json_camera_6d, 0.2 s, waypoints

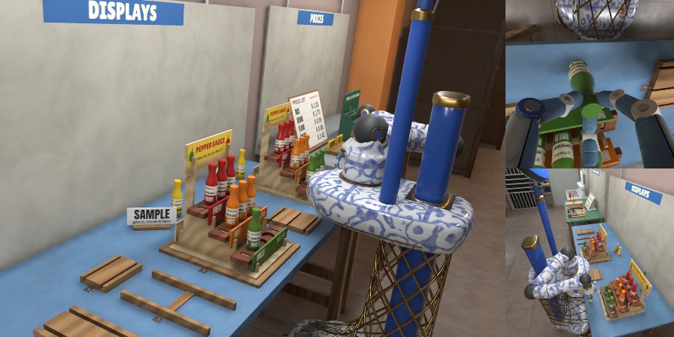R 361 26 1865, -30 94 17, -79 -15 -59, 19, tips 0 -18 146, 15 9 147, -15 9 146. Base. Camera 715, 9 -94 -32
{"arm": {"position": [0.361, 0.026, 1.865], "rotation": [0.527, 0.314, -0.790, -0.795, -0.148, -0.589], "gripper": 0.019, "thumb": [0.000, -0.018, 0.146], "index": [0.015, 0.009, 0.147], "middle": [-0.015, 0.009, 0.146]}, "base": [0.000, 0.000, 0.000]}

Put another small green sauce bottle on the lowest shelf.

{"arm": {"position": [0.354, -0.013, 1.852], "rotation": [0.527, 0.314, -0.790, -0.795, -0.146, -0.589], "gripper": 0.004, "thumb": [0.000, -0.009, 0.142], "index": [0.002, 0.002, 0.140], "middle": [-0.005, 0.003, 0.141]}, "base": [0.000, 0.000, 0.000]}
